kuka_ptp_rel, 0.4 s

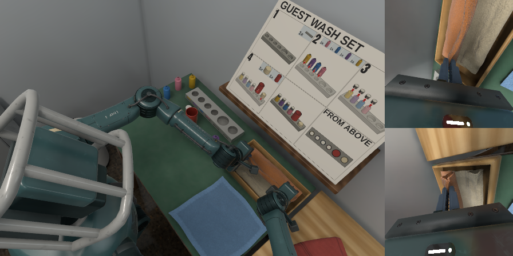R joints 95 49 -111 101 -135 50 -16, 606 -241 80, 70 0 -71, -71 1 -70, 4. L joints 90 4 -105 78 46 -68 -1, 606 -46 80, 71 -1 -71, -71 0 -71, 4. Torso joints 283. Base. Camera 112 -287 939, 38 44 -81, 79 -61 4

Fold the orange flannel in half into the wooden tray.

R: PTP_REL {A1 0.39, A2 -0.34, A3 -0.50, A4 -0.34, A5 5.92, A6 1.26, A7 -3.51}
R: GRIP(0.0)
L: PTP_REL {A1 -0.81, A2 0.23, A3 1.13, A4 -0.29, A5 4.31, A6 -0.59, A7 -2.64}
L: GRIP(0.0)
